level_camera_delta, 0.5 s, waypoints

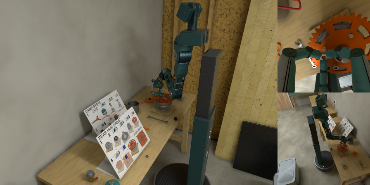R 162 831 1711, -1 100 0, 100 1 5, 13, tips 0 -15 135, 13 7 135, -13 7 135. Base. Camera 996, -1 42 91, 100 2 0

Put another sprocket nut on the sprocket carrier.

R502506501501500499487t500502498i495496497m504496497 B500500500
